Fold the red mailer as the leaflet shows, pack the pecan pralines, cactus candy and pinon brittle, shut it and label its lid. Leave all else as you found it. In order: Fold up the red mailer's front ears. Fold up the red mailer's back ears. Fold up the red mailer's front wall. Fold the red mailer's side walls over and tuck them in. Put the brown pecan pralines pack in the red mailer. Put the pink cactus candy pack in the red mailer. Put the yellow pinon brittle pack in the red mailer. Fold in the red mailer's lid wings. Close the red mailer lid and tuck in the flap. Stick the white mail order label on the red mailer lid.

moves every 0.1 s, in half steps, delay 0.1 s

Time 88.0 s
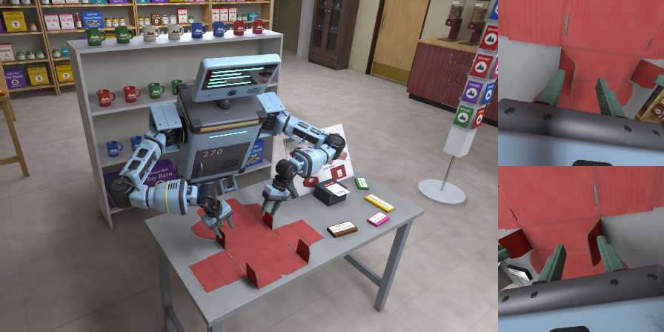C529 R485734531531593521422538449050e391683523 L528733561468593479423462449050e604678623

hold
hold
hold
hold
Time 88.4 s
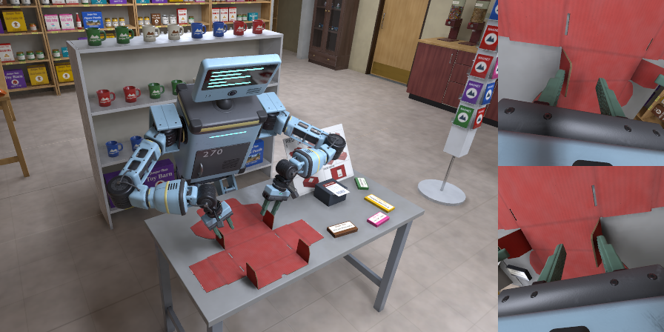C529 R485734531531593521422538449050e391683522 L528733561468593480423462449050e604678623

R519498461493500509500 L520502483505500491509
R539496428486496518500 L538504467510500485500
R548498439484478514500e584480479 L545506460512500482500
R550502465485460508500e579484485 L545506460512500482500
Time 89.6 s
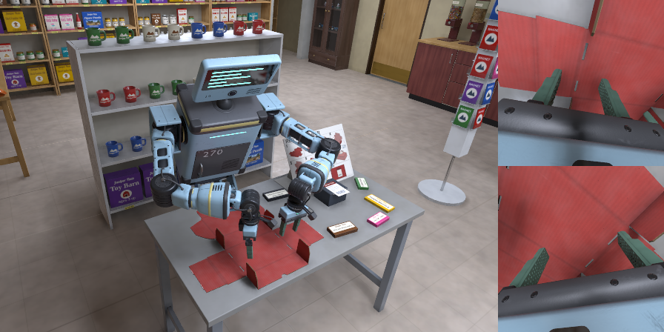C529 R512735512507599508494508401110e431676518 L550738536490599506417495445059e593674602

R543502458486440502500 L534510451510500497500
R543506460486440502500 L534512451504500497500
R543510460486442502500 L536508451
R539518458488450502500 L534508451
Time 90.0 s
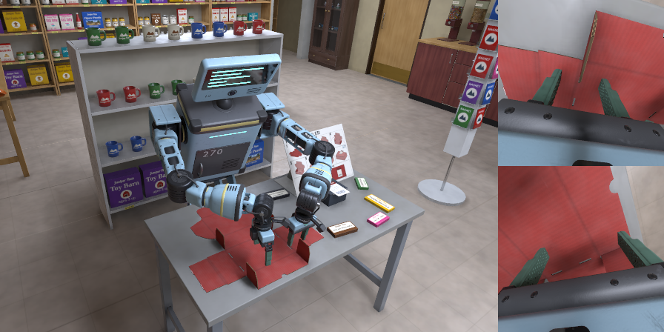C529 R523737501503600499543498410110e448673523 L558740524492599512417500445059e583673591

R533532459492470501500 L530508456
R529548464 L525506460
R524556470 L522504467500500500465
R512552484500500498500 L512502482
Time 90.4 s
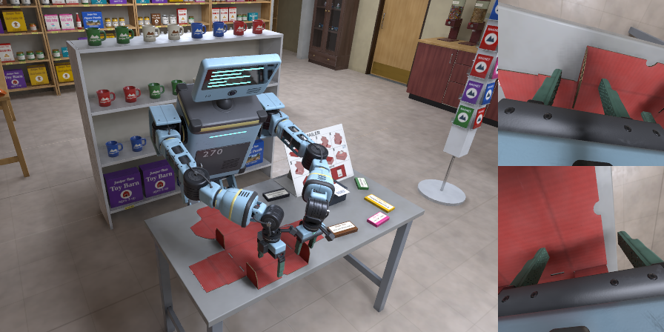C529 R529746493502600496555495417110e462676531 L564741515492599512417500445053e574674585

R503542494 L503502496500500498460
R500524498 L500500500498500498461
hold
L502502500500500500500
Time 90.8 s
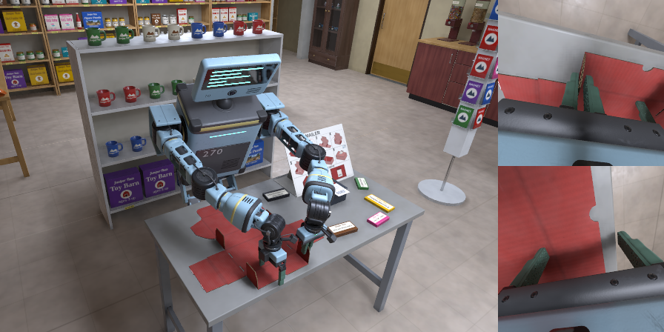C529 R529751492503600496555495417109e465678534 L564741515492599511417500445004e574674584

R500508500
hold
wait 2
L499496504489500491500
R500508500498502500496 L495490511478500483500e560486542
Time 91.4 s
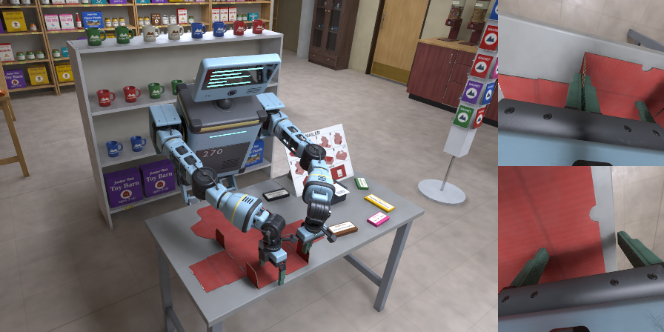C529 R529751492503600496555495417109e465678534 L564741515493599510417500445002e574674585

R500508502 L494488513471500480500e560482544
R498508502498500498492 L492488515471500480500
R499508504 L490488515471502480500
R496508503498502498490 L488490516471502480500
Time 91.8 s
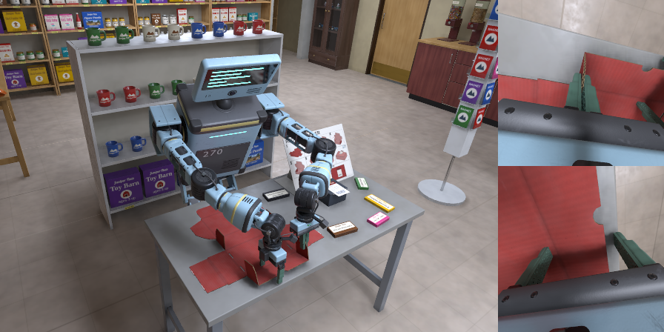C529 R529751493502600496556496417098e463679533 L562738518511598485417500444002e588670596

R495508505 L488492518469502480500
R495508505498500498490e478498485 L486492518469502480500
R493508507 L486494516471502480500
R493508505498502498489 L486496516473502479500
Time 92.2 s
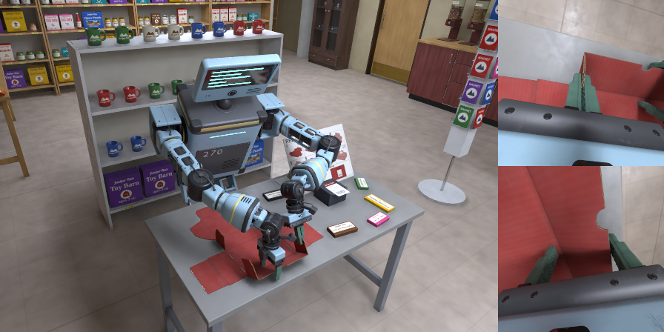C529 R528751495502600496556496417078e460678531 L560736522526589462417500444002e594671602

R491508509 L488498516471502478500e506508511
R493508509498500498491 L488500518471502478500e503512510
R493508511 L490502517471502478500e499520506
R493508511 L490504515473500479500e497526504
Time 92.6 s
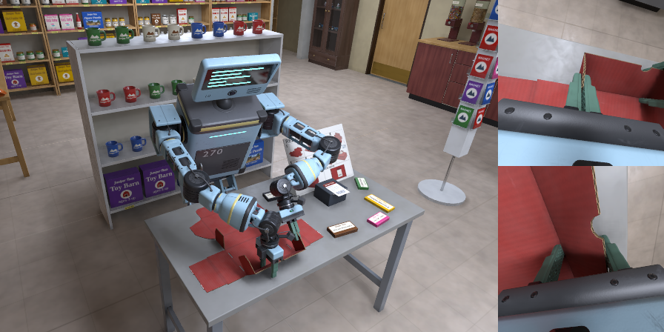C529 R527751496503600496555495417058e457678529 L558735525537574444417500445002e594672603

L495504509482500488500e496518501
R497510504 L498504502496500497538
L502504500
hold
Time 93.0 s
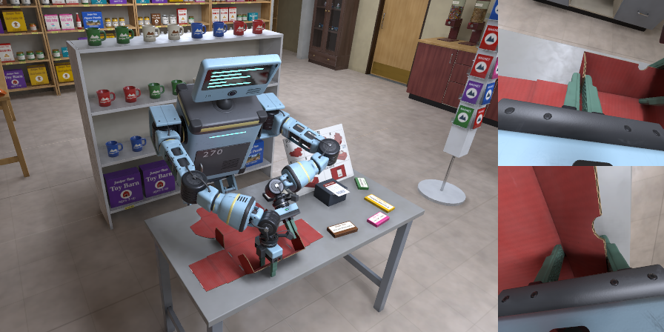C529 R526751497503600496555495417058e456679528 L556735527542565436416500445013e594676604

hold
hold
hold
R496508503500500500491 L500498500
R495508507 L493488511
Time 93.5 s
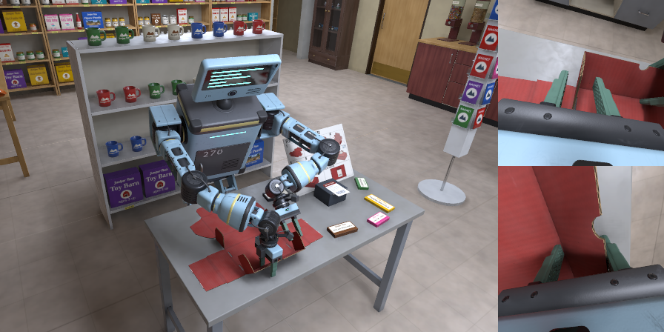C529 R526751497503600496555495417059e456679528 L556736527542565437416500445040e594676604

R491510511502502502477 L485478522
R490512513502502502500 L481472527
R490512513502500500490 L481472527
R488510516502500502490 L481474527
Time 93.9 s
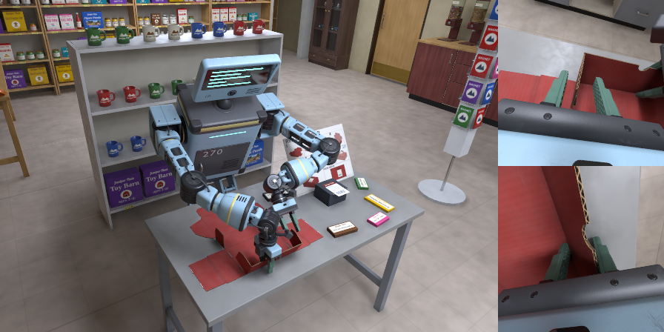C529 R525751499501600498555498417037e455679528 L554731531542565437416500445040e595675605

R490508515502500502490 L481474527e499488496
R493502509502500500490 L488482518
R498496502500502500490
R503496496500502500491
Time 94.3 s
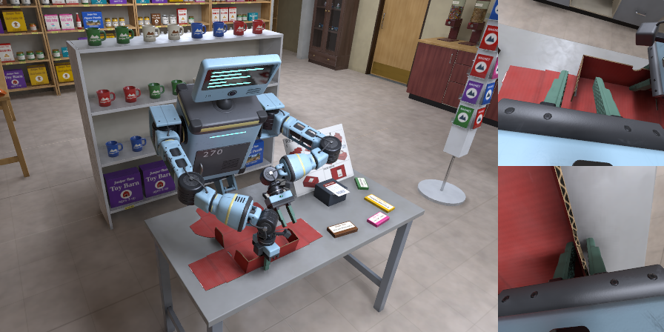C529 R523751502500600501555501417019e453680527 L550726536542565437416500445040e595673605

R507500493500500500494
R503502496500500500495
hold
R500502498498500498500
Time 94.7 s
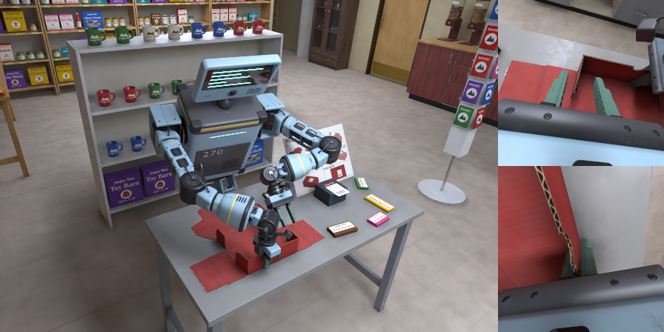C529 R524751501499600502555502417003e454679528 L550726536542565437417500445040e595673604

hold
hold
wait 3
R502502498
hold
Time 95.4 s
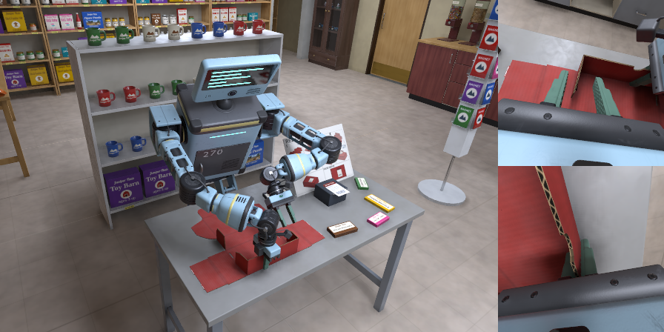C529 R524751501499600501555501417003e454679527 L550726536542565437417500445040e595673604

hold
R517478476485500490500 L516494514506520483490
R530456456471500482500 L534488528512542466500
R532448453469500478500 L543486533515548462500e542450555
